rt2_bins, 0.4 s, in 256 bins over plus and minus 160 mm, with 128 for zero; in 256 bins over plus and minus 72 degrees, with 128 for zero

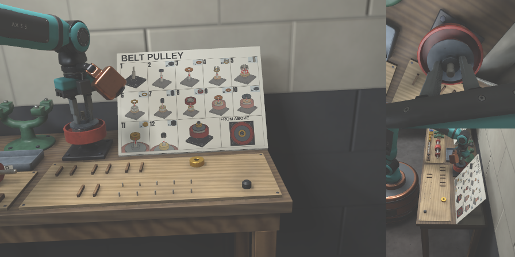R 695 241 98, 0 0 -100, 100 -7 0, 29. Camera 195 -633 418, 69 63 -36, 66 -75 -5

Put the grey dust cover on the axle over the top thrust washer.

0 128 128 129 128 128 128 161
